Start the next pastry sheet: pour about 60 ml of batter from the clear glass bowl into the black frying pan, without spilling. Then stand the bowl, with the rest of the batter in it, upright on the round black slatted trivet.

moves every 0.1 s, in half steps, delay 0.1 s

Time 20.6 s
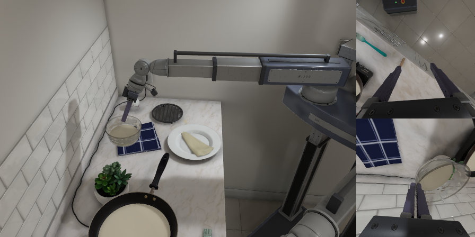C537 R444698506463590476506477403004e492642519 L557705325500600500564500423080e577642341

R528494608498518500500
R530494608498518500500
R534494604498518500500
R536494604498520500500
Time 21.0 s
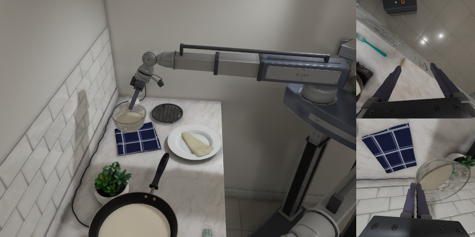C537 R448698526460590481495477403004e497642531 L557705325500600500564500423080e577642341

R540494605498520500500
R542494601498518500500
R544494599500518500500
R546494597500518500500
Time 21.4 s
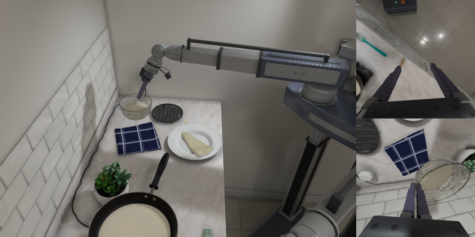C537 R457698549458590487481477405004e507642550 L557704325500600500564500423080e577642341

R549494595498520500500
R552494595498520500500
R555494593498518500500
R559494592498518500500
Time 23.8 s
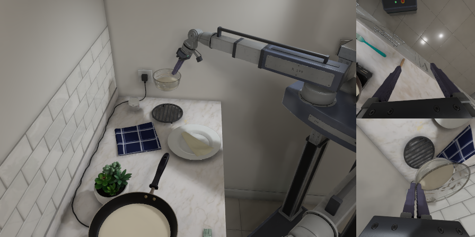C537 R495701606456590505443477421004e543644587 L557707325500600500564500423080e577644341

R502552498e496548502 L502558498e500548500
R502556498e494548502 L502560498e500548500
R502552498e498548500 L502558498e500548500
R504552498e500548500 L502560498e500548500
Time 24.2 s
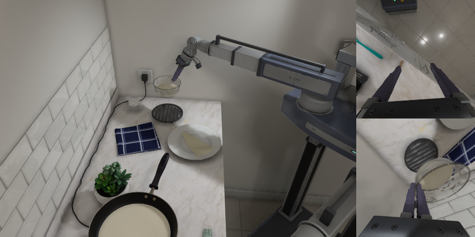C537 R495712606458591505442478422004e542654588 L557717325500600500564500423080e577654341

R504550498e504548500 L502558498e500548500
R504552498e502548500 L502560498e500548500
R502548498e502546500 L502558498e500546500
R502550498e500548500 L502560500e500548500
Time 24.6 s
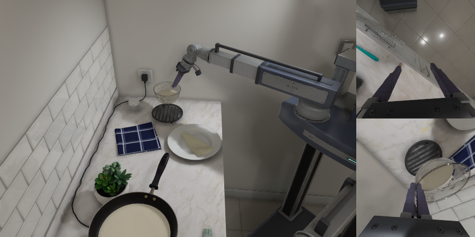C537 R495722606458591505442478422004e542664588 L557728325500600500564500423080e577664340

R502550498e500546500 L502558500e500546500
R502552498e500548500 L502560498e500548500
R502550498e500548500 L502558498e500548500
R502548498e502548500 L502558498e500548500
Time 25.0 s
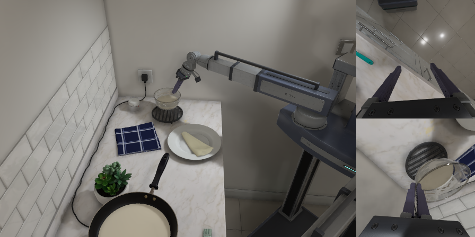C537 R495733606458591505442478422004e542676588 L557739325500600500564500423080e577676341

R502544498e506548498 L502552498e500548500
R502534498e510544499 L502542498e500544500
R502518498e506528498 L502526498e500528500
Re502510498
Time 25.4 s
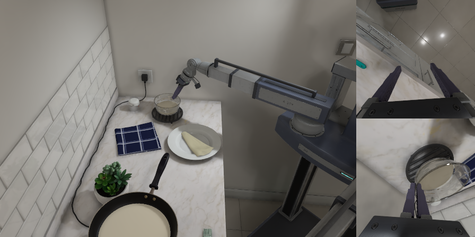C537 R495741606456590505443477422004e542683588 L557747325500600500564500423080e577683341

hold
hold
hold
hold
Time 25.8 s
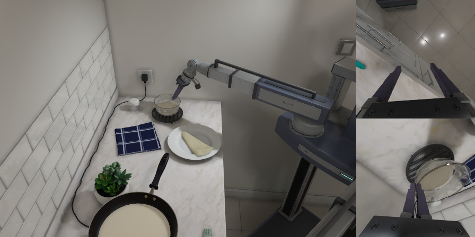C537 R495741606456590505443477422004e543684587 L557747325500600500564500423080e577684340

R502496498
L502502498
R502500498 L502504500
R504502498 L502506498
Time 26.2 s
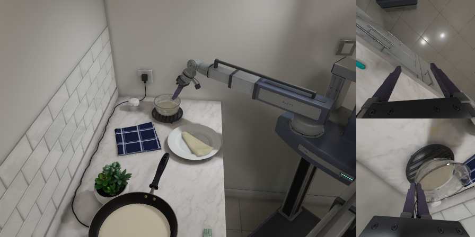C537 R495741606456590505443477422004e542685588 L557747325500600500564500423080e577685341

R502504498 L502508498
R502502498 L502508498
R502504496 L502508500
R502504498 L502510498
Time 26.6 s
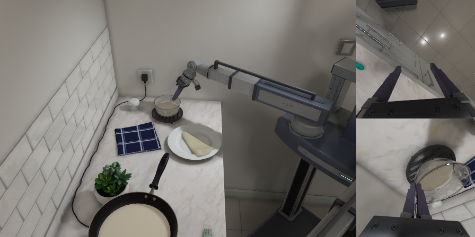C537 R495743606456590505443477422004e543686588 L557749325500600500564500423080e577686341

R502494498e502500500 L502498498e500500500
hold
hold
hold
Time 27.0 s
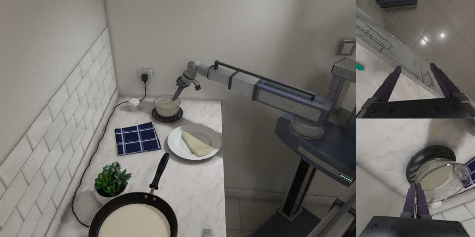C537 R495743606456590505443477422004e543686587 L557749325500600500564500423080e577686340

hold
R502496500500500500540
R502496500500500500540
R502496498500500502540
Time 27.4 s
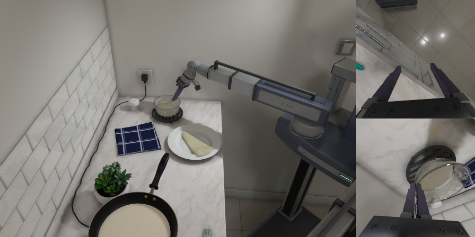C537 R495743606457590506443477421004e542686587 L557749325500600500564500423080e577686341

R502496498500500502540
R502496500500500502540
hold
R500498500500500500500
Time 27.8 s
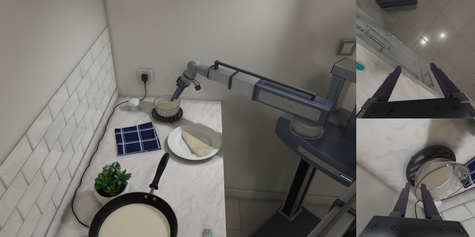C537 R495743606456590505443477421037e543686588 L557749325500600500564500423080e577686341

R500498498
hold
hold
hold
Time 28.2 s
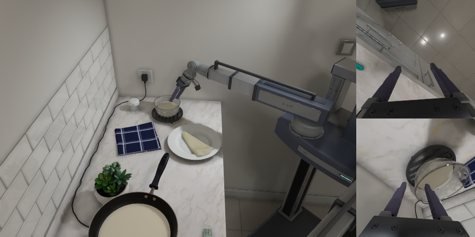C537 R495743606456590505443477421050e543686587 L557749325500600500564500423080e577686341

hold
hold
hold
R502498498
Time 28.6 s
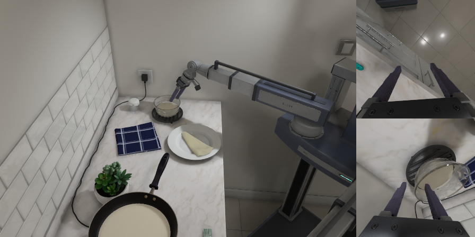C537 R495743606456590505443477421050e543686587 L557749325500600500564500423080e577686340

hold
hold
hold
R502492498 L500494500
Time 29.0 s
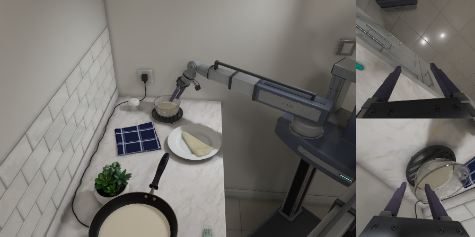C537 R495743606456590505443477421050e543686587 L557749325500600500564500423080e577686340

R502480498e500482500 L500482500e500482500
R502464498e500466500 L502466498e500466500
R500450500e502458500 L502450498e500458500
R500438500e506452500 L502440498e500452500
